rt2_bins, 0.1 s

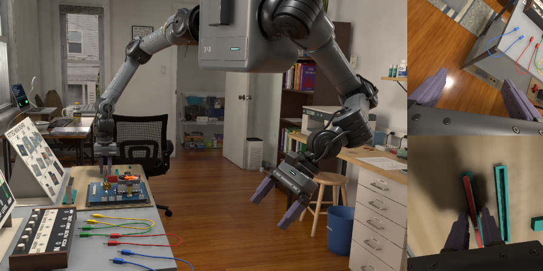R 208 -633 40, 0 0 -100, -92 38 0, 24. L 192 331 171, 53 -28 -80, -8 -96 28, 94. Camera 858 932 517, -60 -78 -18, -80 60 3

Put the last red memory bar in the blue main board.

0 128 128 128 128 128 128 246 128 128 128 128 128 128 0
